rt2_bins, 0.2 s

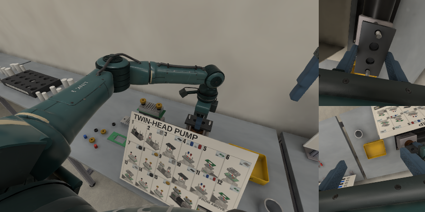R 394 -136 477, 0 0 -100, 0 100 0, 110. L 538 85 192, 0 0 -100, 100 6 0, 56. Base. Head 29 40. Camera 104 41 614, 67 37 -64, 48 -88 0

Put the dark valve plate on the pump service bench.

0 128 128 128 128 128 128 0 129 128 165 128 128 128 149 128 128 128 128 128
